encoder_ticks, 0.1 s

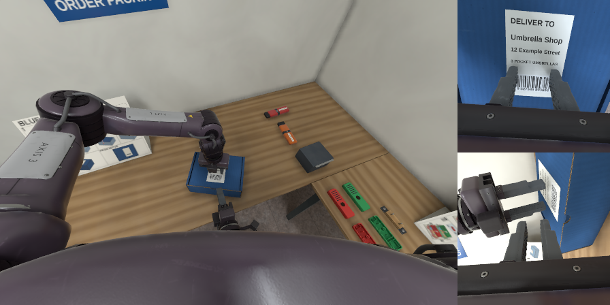R joints -3 21 -88 99 71 -5 -74, 334 34 141, 94 26 -20, -21 3 -98, 16. L joints 82 19 -112 90 -65 -10 -26, 444 55 108, 3 0 -100, -12 -99 0, 40. Torso joints 759. Base. Head 0 57. Camera 125 0 756, 54 0 -84, 0 -100 0
2014,2290,1051,3172,2855,1989,1206,16,2979,2264,777,3076,1310,1936,1753,40,759,0,0,2048,2049,2701

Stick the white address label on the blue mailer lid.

2014,2290,1051,3172,2855,1989,1207,16,2974,2278,776,3117,1308,1914,1776,40,759,0,0,2048,2048,2701
